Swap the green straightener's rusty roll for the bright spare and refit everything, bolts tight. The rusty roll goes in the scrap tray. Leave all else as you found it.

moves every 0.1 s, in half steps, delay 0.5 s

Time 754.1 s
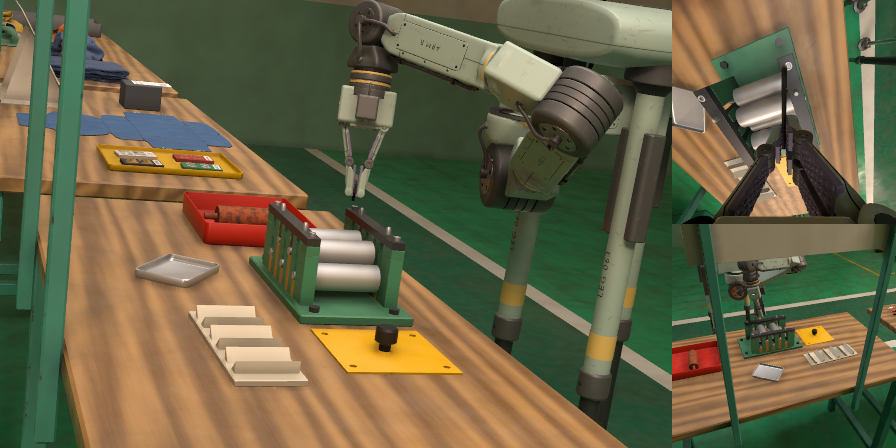C513 R520578669500598482600501504003e588533622

R486502503502452501500e477502500
R486500503499452502500e475504499
R486500503499452502500e479498504
R486502503500450500500e483494506
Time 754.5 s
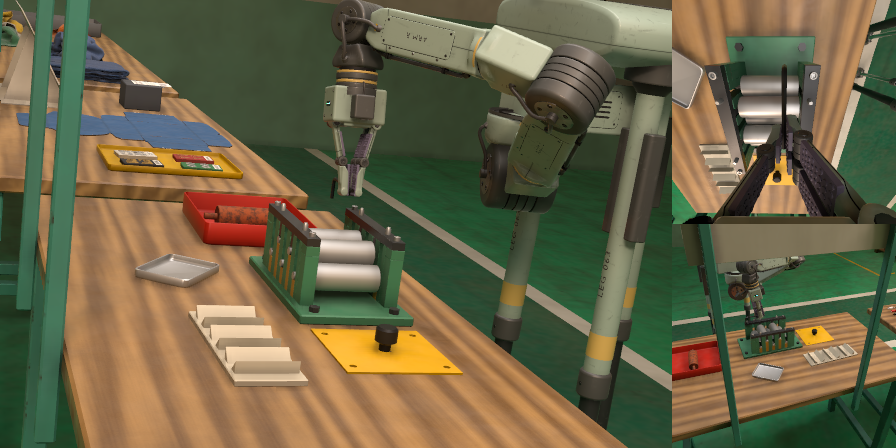C513 R517578669507598483592501539003e584528625

R488500505500452500500e479506499
R488500505500452500500e484506500
R487502502500452500500e490494506
R489502503500456500500e489500503
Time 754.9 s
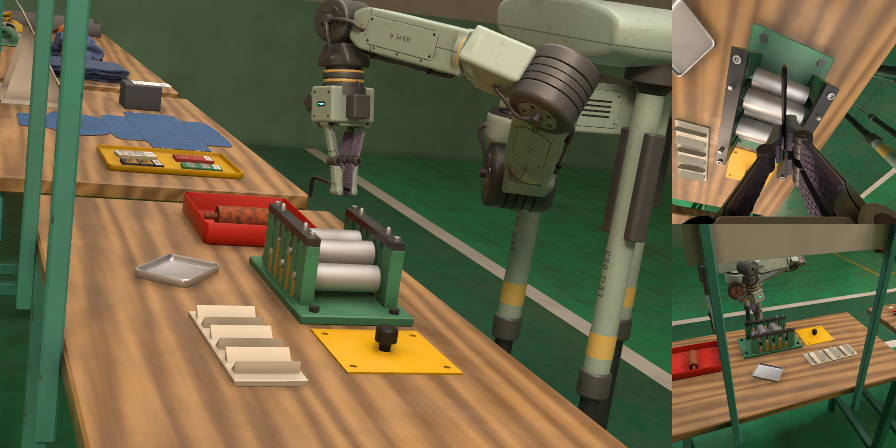C513 R514578670511598486573501568003e579528625

R489500503500466500500e487514495
R495500501500480500500e490514494
hold
hold
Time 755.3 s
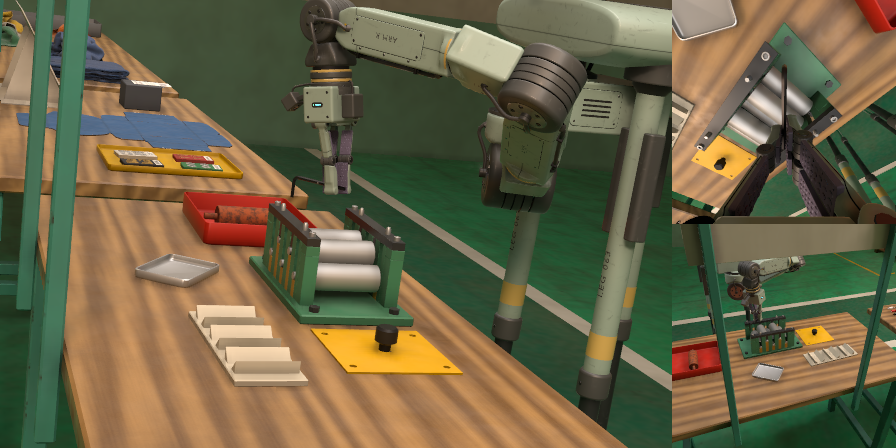C513 R511579671516598491544501590003e576528625

hold
hold
hold
hold
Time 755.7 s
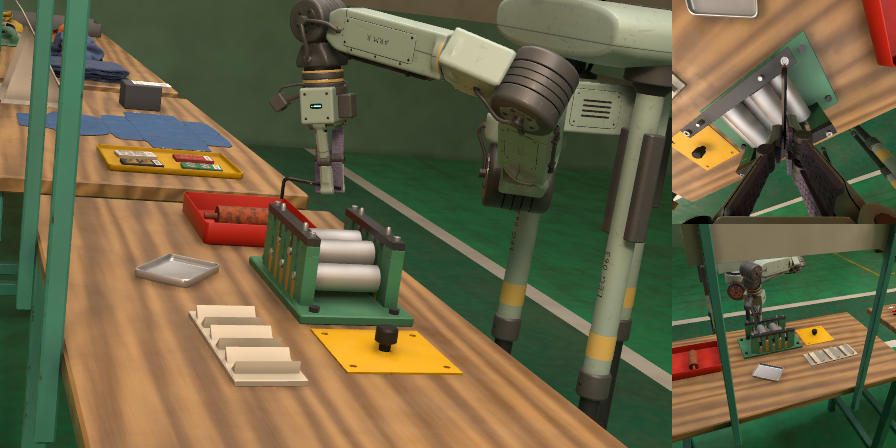C513 R510578671518598494528501596003e574530625

R495502501
R490506501
R492506502
R497504501
R500502500499500502500
R500504500
R502504501500498500500
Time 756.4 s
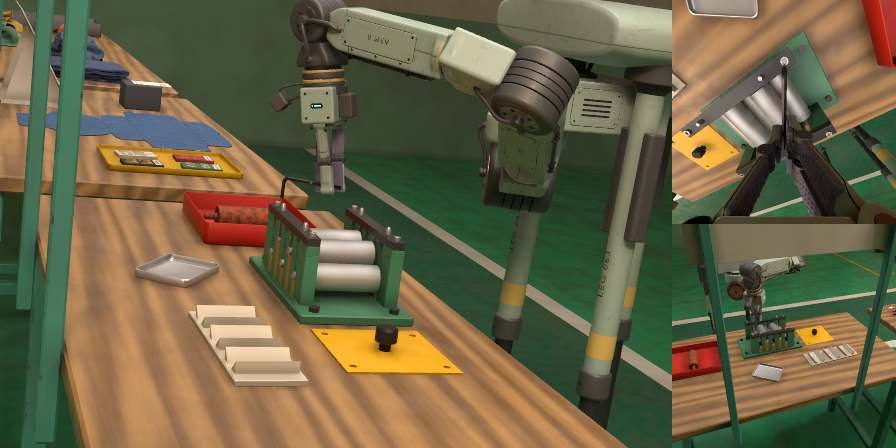C513 R509579671517598494529501596003e573530625

R501504503500496500500
R500502500500502500500
R499502495500508500500
R498504496500504500500
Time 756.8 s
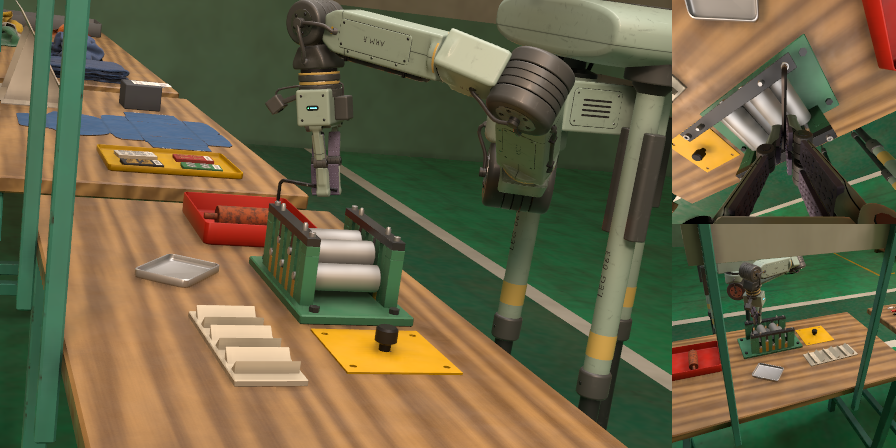C513 R509580671517598493529502596003e572530625

R500502500500498500500
R501502503500496500500
hold
R500500500
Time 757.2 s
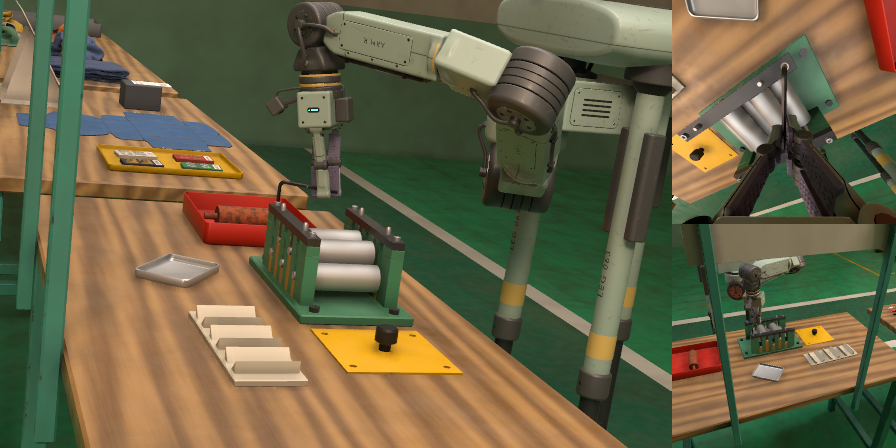C513 R509580671517598493529502596003e572531625

hold
hold
R499500495500508500500
R497500489500516500500
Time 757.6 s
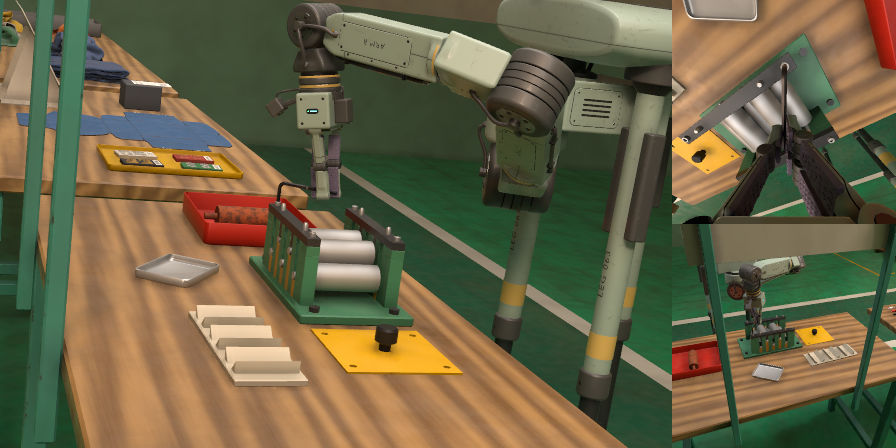C513 R509581671517598493529501596003e572531625

R493500484500526500500
R491500480498534499500
R489500479497538501500
R487500478499540502500
R484500479499540502500
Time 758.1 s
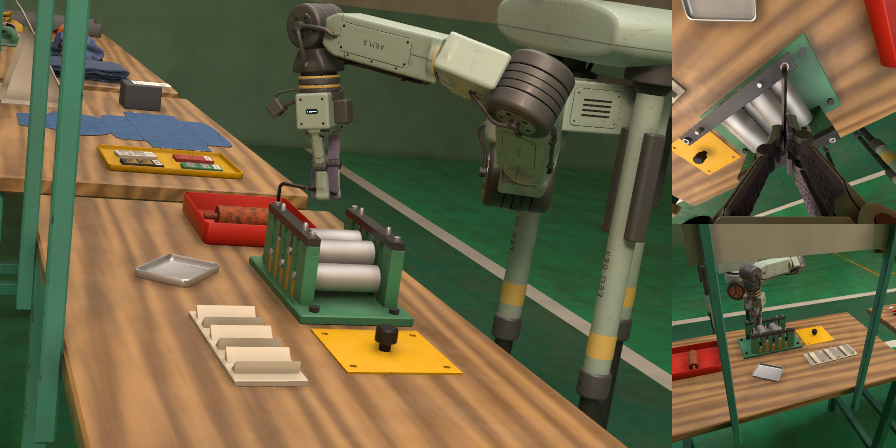C513 R508581670517598493534501594003e572532624

R483500481500538500500
R482500483499538502500
R482500483499538502500e503500499
R481500484499538502500e507486504
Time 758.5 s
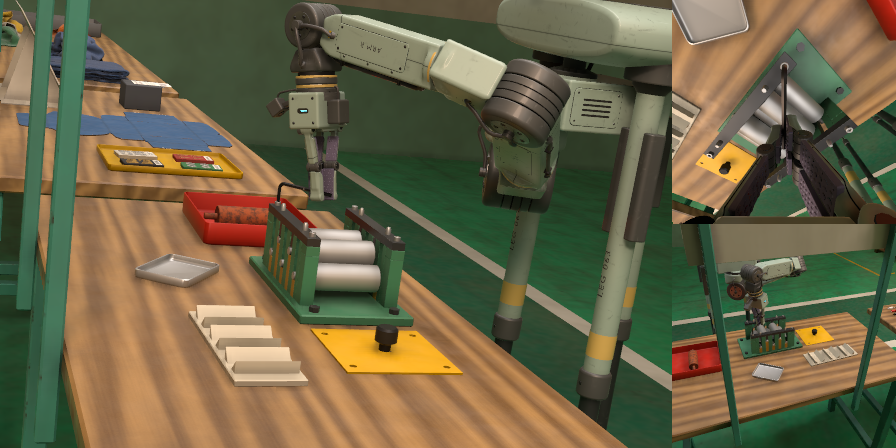C513 R506581666514598489557501582003e571536623

R479500485499540502500e503494502
R478500487499542502500
R477500488499540502500
R477500488500540500500
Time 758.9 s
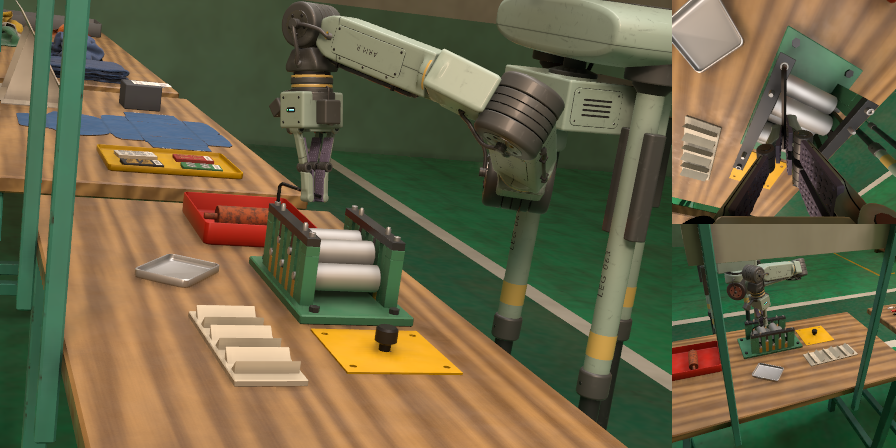C513 R503581663511598485577501564003e569538622

R476500490500540500500e496502500
R475500492499540502500e504484505
R474500494501540503500e502490504
R473500495501542503500
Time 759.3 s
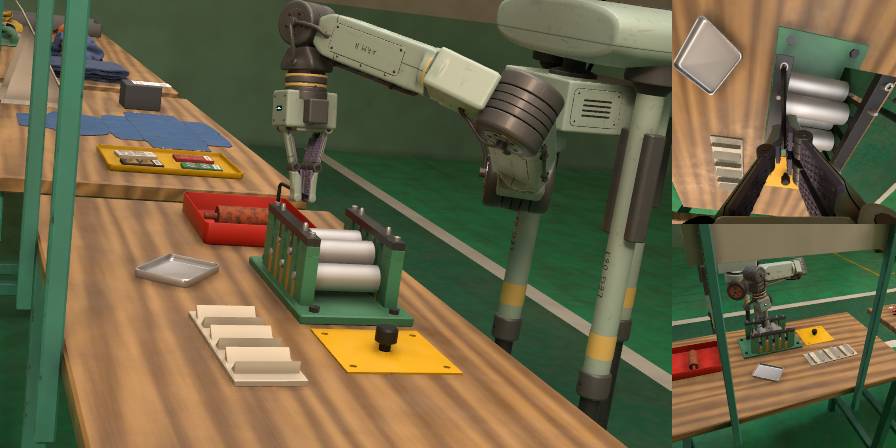C513 R499581660507598482592501540003e569539622

R473500498501542503500
R478500498499534502500
R484500500501524503500
R489502498501514503500
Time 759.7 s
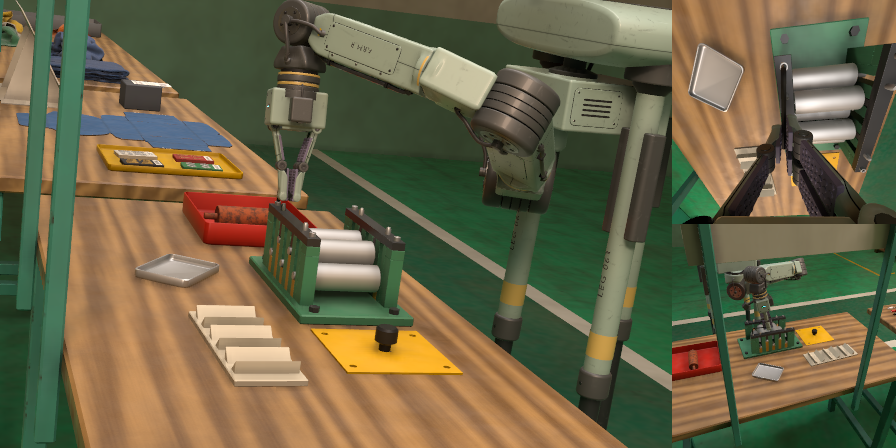C513 R494581659502598482599501514003e568538622

hold
hold
R504500498500492500500
R511500497500480500500
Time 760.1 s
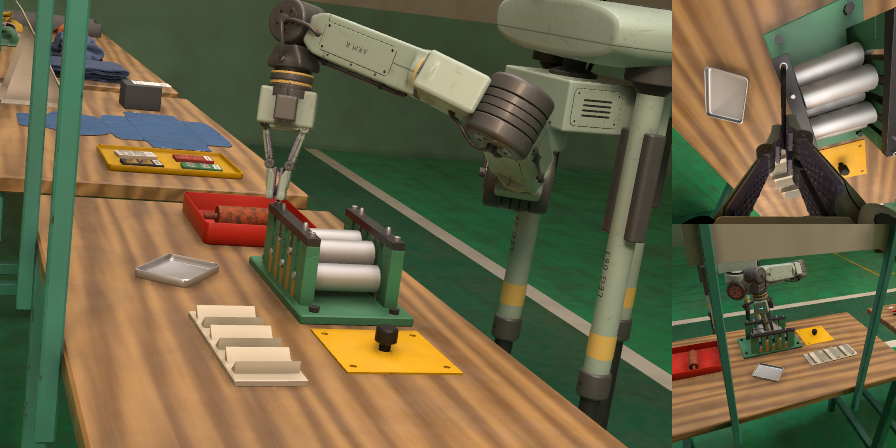C513 R490581659498598482600501492004e566540622

R510500499499482502500
R505500499499490502500
R501498498500498500500
R498498499500502500500
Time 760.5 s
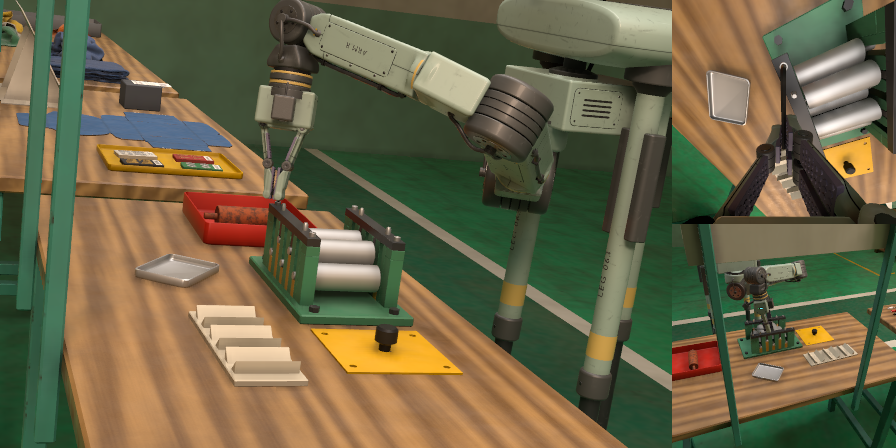C513 R490581659498598482600501493003e566540622

R500496500
R501492498500498500500
R501490498
R500490500
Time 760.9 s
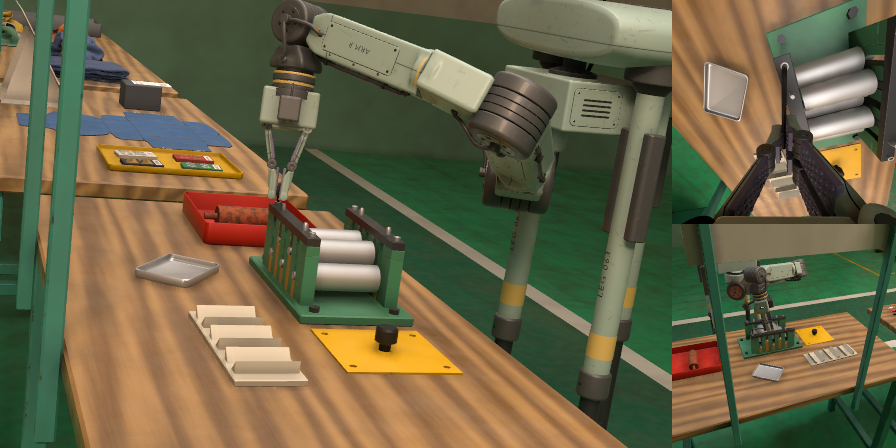C513 R492581659498598482600502500003e567539622

R502490501
R502492501
R500494500
hold
